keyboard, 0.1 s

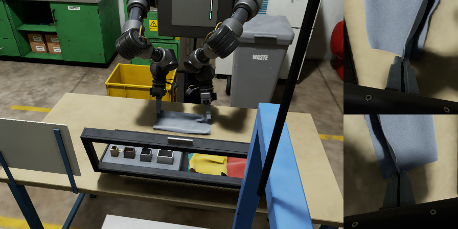R -67 843 1169, -4 89 -45, -15 -45 -88, 2. L 179 842 1119, 11 88 -47, 23 44 87, 2. Base. Camera 884, 0 60 80, 100 0 0

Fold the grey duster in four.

R> f1 w1 x2 L> f1 w1 x1
